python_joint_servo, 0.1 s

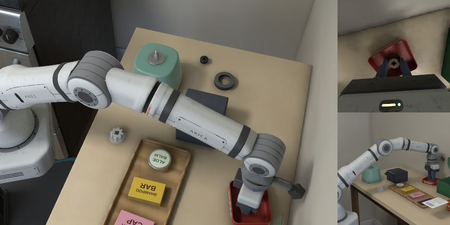R joints 35 51 53 0 76 0, 635 -404 23, 1 0 -100, -58 -82 -1, 33. Torso joints 385. Camera 347 -834 1077, 12 56 -82, 98 -20 0
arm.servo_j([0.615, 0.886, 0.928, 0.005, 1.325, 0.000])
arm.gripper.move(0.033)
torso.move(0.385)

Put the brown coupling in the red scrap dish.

arm.servo_j([0.614, 0.887, 0.930, 0.005, 1.322, 0.000])
arm.gripper.move(0.046)
